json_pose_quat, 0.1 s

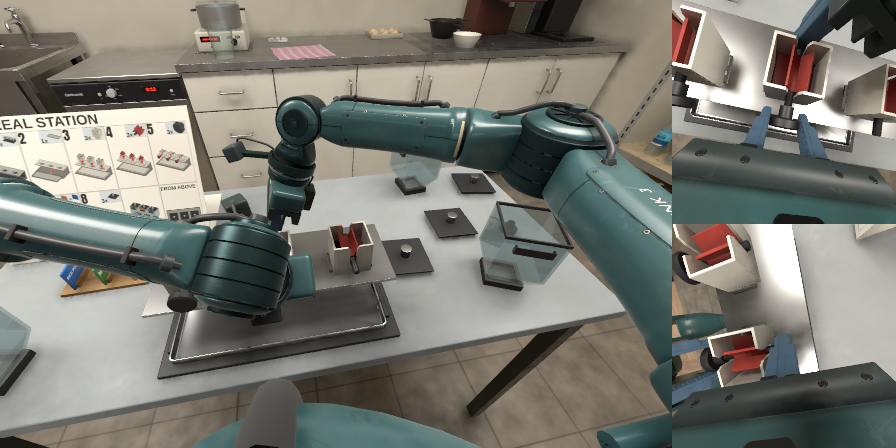R 473 31 135, -11 35 -93, 99 0 -11, 0. L 369 30 132, 51 0 -86, 0 -100 0, 36. Base. Camera 112 -15 482, 73 -13 -67, -18 -98 0
{"right": {"position": [0.473, 0.031, 0.135], "rotation": [0.164, -0.702, -0.688, -0.085], "gripper": 0.000}, "left": {"position": [0.369, 0.030, 0.132], "rotation": [0.001, -0.964, -0.001, -0.267], "gripper": 0.036}, "base": [0.000, 0.000, 0.000]}

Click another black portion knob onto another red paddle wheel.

{"right": {"position": [0.470, 0.031, 0.135]}, "left": {"position": [0.376, 0.031, 0.131], "gripper": 0.000}}
